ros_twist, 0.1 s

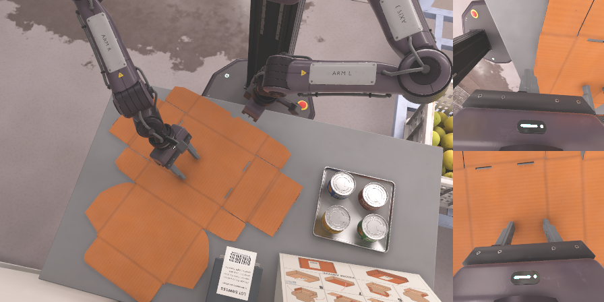R 539 -10 19, 7 46 -88, 99 -14 0, 60. L 326 96 58, -3 -21 -98, 99 -14 0, 0. Base. Camera 833 269 1119, -32 -17 -93, -42 91 -2

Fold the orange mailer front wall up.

right_twist: {linear: {x: -0.001, y: -0.003, z: -0.032}, angular: {x: 0.01, y: -0.01, z: -0.04}}
right_gripper: {position: 0.060}
left_twist: {linear: {x: -0.007, y: -0.030, z: -0.049}, angular: {x: 0.00, y: 0.00, z: 0.00}}
left_gripper: {position: 0.000}
cmd_vel: {linear: {x: 0.000, y: 0.000}, angular: {z: 0.00}}
